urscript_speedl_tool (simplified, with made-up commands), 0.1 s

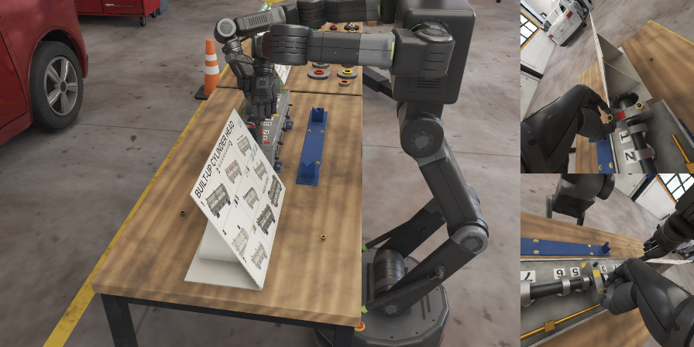R -45 672 1512, 0 100 0, 62 -1 -79, 8, tips 15 31 124, 15 63 125, 6 44 72, -10 40 65, -21 39 59. L -14 671 1310, 0 100 0, 3 0 100, 7, tips 15 -31 125, 16 -63 125, 6 -44 74, -10 -40 66, -22 -39 60. Base. Camera 860, -1 55 84, 100 1 0

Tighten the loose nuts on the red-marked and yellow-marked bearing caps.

right: speedl(in_tool([-0.011, 0.002, 0.002, 0.03, 0.00, -0.41]), a=5)
right: rq_move(249)
right: set_thumb([0.000, 0.000, 0.000])
right: set_index([0.000, 0.000, 0.000])
right: set_middle([0.000, 0.000, 0.000])
right: set_ring([0.000, 0.000, 0.000])
right: set_little([0.000, 0.000, 0.000])
left: speedl(in_tool([-0.018, 0.017, 0.011, 0.00, 0.00, -0.36]), a=5)
left: rq_move(254)
left: set_thumb([0.000, 0.000, 0.000])
left: set_index([0.000, 0.000, 0.000])
left: set_middle([0.000, 0.000, 0.000])
left: set_ring([0.000, 0.000, 0.000])
left: set_little([0.000, 0.000, 0.000])
set_base([0.000, 0.000, 0.00])
